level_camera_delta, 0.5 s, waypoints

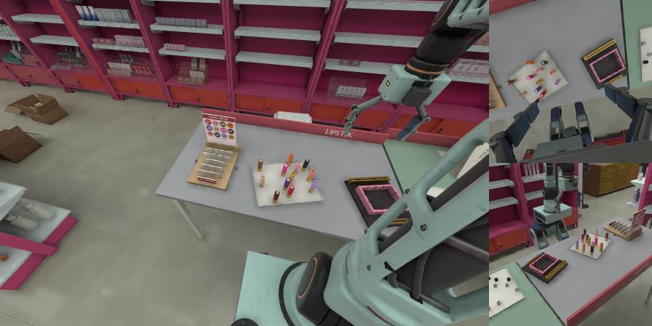R 383 334 381, 0 100 0, 98 0 -22, 138. Base. Camera 672, 0 77 64, 100 0 0

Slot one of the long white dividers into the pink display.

R500500500 B509564500
